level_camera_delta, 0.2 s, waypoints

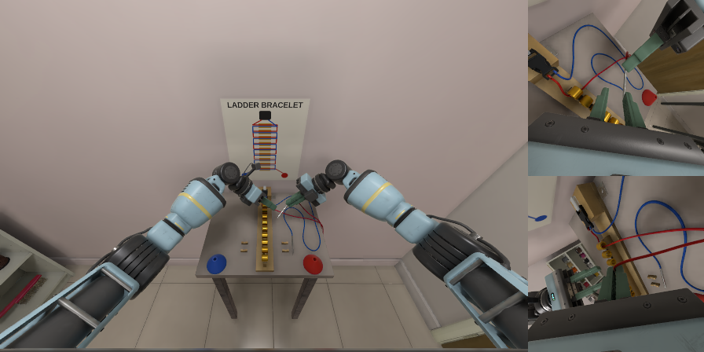R 99 509 447, -70 71 0, 68 68 -26, 3. L 26 505 433, 70 71 0, 40 -39 -83, 26. Base. Head 0 40. Camera 621, 0 64 77, 100 0 0

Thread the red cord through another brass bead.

R503509502477522500497 L469508510518519500500 B500500500
